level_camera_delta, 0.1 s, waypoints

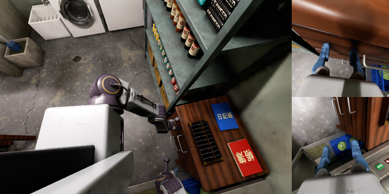R 137 728 -167, 35 93 8, 91 -36 21, 50. L 246 893 118, 77 62 17, 23 -1 -97, 50. Base. Camera 1578, 0 93 36, 100 0 0

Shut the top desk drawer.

R504499500500500500500 L504500501500500501499 B500500501
